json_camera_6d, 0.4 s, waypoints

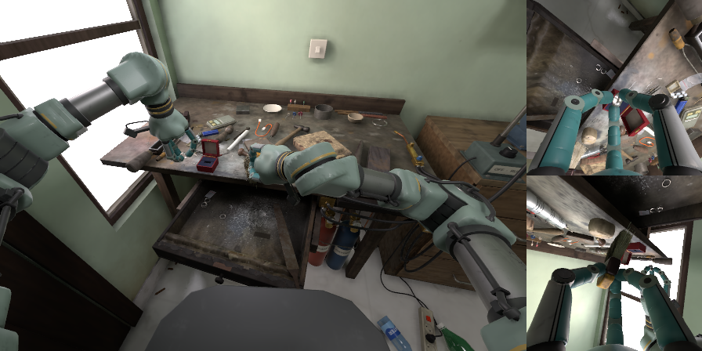R -19 -34 554, -44 -11 89, -90 1 -44, 10, tips 0 -22 146, 4 6 146, -6 6 144. L -241 -62 626, 2 62 78, -80 -46 38, 15, tips 0 17 146, 9 -5 144, -16 -10 146. Base. Head 3 41. Camera 454, 0 -75 -66
{"right": {"position": [-0.019, -0.034, 0.554], "rotation": [-0.036, 0.994, 0.102, -0.897, 0.013, -0.441], "gripper": 0.010, "thumb": [0.000, -0.022, 0.146], "index": [0.004, 0.006, 0.146], "middle": [-0.006, 0.006, 0.144]}, "left": {"position": [-0.241, -0.062, 0.626], "rotation": [-0.598, 0.635, -0.490, -0.802, -0.460, 0.382], "gripper": 0.015, "thumb": [0.000, 0.017, 0.146], "index": [0.009, -0.005, 0.144], "middle": [-0.016, -0.010, 0.146]}, "base": [0.000, 0.000, 0.000], "head": [0.051, 0.721]}

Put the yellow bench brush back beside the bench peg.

{"right": {"position": [0.022, -0.025, 0.562], "rotation": [-0.665, 0.746, 0.032, -0.662, -0.569, -0.487], "gripper": 0.009, "thumb": [0.000, -0.002, 0.136], "index": [-0.019, -0.011, 0.126], "middle": [0.013, -0.008, 0.128]}, "left": {"position": [-0.241, -0.062, 0.626], "rotation": [-0.598, 0.634, -0.490, -0.801, -0.460, 0.382], "gripper": 0.000, "thumb": [0.000, 0.013, 0.145], "index": [0.009, -0.005, 0.144], "middle": [-0.011, -0.004, 0.144]}, "base": [0.000, 0.000, 0.000], "head": [0.051, 0.721]}
